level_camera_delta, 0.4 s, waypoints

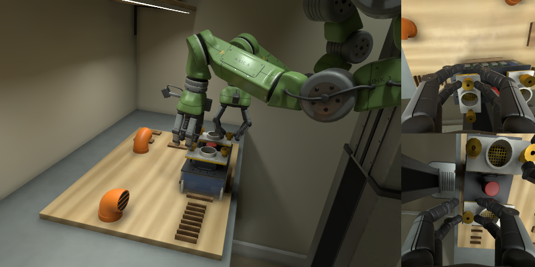R 123 314 769, -1 99 -12, -99 0 10, 32, tips 18 -24 147, 18 24 147, -18 18 144, -18 -19 145. L -10 314 689, -9 100 3, 29 0 96, 19, tips 19 17 147, 18 -18 147, -18 -19 146, -18 19 147. Base. Camera 473, 4 39 92, 100 -10 0

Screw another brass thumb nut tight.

R507498501497456506501t500500500i500500500m500506502r500499500 L502501502500514500493t500500500i500502501m500504500r500498500 B500500500
